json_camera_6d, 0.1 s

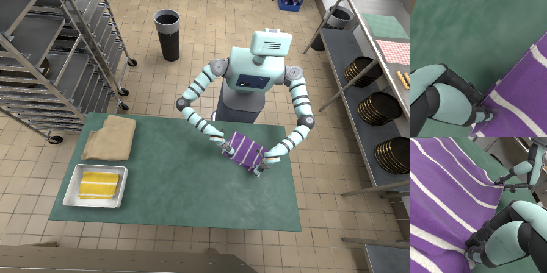R 160 114 1208, 3 42 91, 83 49 -26, 0, tips 10 31 105, 17 39 105, 3 42 106. L 323 210 1165, 13 13 98, 54 -84 4, 0, tips 13 -33 105, 19 -41 105, 4 -41 107. Base. Camera 1147, 7 -43 -90
{"right": {"position": [0.160, 0.114, 1.208], "rotation": [0.557, -0.759, 0.338, 0.830, 0.495, -0.256], "gripper": 0.000, "thumb": [0.010, 0.031, 0.105], "index": [0.017, 0.039, 0.105], "middle": [0.003, 0.042, 0.106]}, "left": {"position": [0.323, 0.210, 1.165], "rotation": [-0.830, -0.528, 0.183, 0.543, -0.839, 0.043], "gripper": 0.000, "thumb": [0.013, -0.033, 0.105], "index": [0.019, -0.041, 0.105], "middle": [0.004, -0.041, 0.107]}, "base": [0.000, 0.000, 0.000]}

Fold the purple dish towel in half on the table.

{"right": {"position": [0.157, 0.112, 1.208], "rotation": [0.557, -0.759, 0.338, 0.830, 0.495, -0.256], "gripper": 0.013, "thumb": [0.012, 0.019, 0.105], "index": [0.018, 0.057, 0.107], "middle": [0.004, 0.058, 0.106]}, "left": {"position": [0.321, 0.212, 1.163], "rotation": [-0.830, -0.528, 0.183, 0.543, -0.839, 0.043], "gripper": 0.011, "thumb": [0.013, -0.019, 0.104], "index": [0.019, -0.058, 0.106], "middle": [0.003, -0.057, 0.106]}, "base": [0.000, 0.000, 0.000]}
